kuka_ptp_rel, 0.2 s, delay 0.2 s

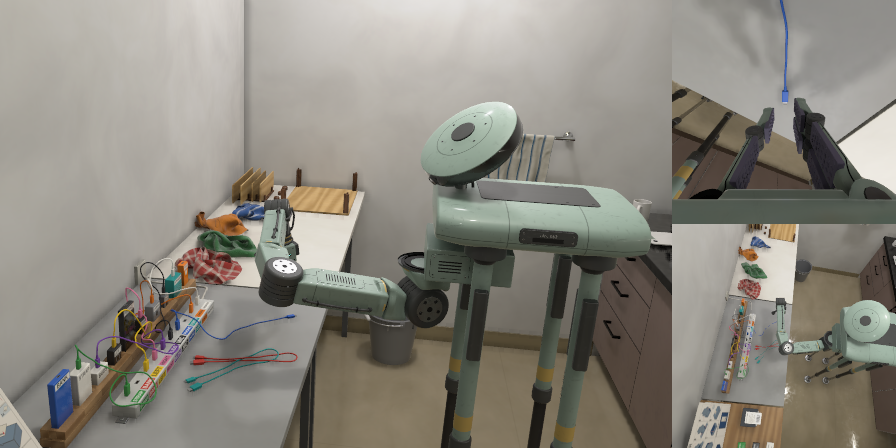R joints -23 99 78 104 -109 -96 62, 617 -256 924, -12 -8 -99, 57 -82 0, 25. Torso joints 618. Base. Camera 281 1556 1734, 10 -94 -31, -99 -12 4

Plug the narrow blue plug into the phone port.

PTP_REL {A1 -0.11, A2 -2.02, A3 3.39, A4 0.83, A5 2.81, A6 2.76, A7 0.24}
SET_torso({t1 2.3})
